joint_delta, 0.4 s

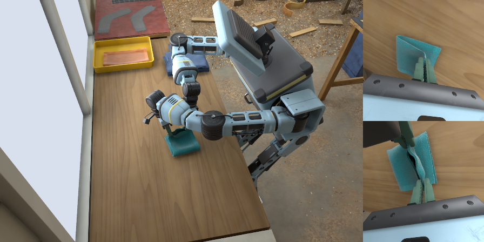R joints 118 30 -99 119 -107 66 -87, 441 -25 66, 19 29 -94, 3 -96 -29, 6. L joints 115 -8 -93 50 -89 105 62, 534 -11 66, -22 27 -94, 3 -96 -28, 4. Torso joints 382. Base. Camera 742 883 1198, -19 -63 -75, -96 29 0

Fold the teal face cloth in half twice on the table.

R479528495510477474490499 L491457480436493499481499 B500500500
